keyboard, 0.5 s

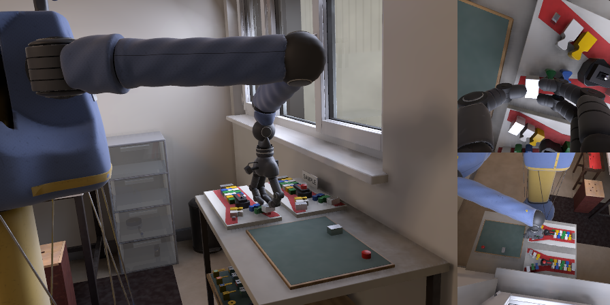R 100 484 1329, 0 100 1, -50 -1 87, 18, tips 0 -24 159, 15 17 160, -15 16 161. Camera 537, -2 21 98, 100 7 0

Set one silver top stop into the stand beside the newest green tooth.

> f11 x15
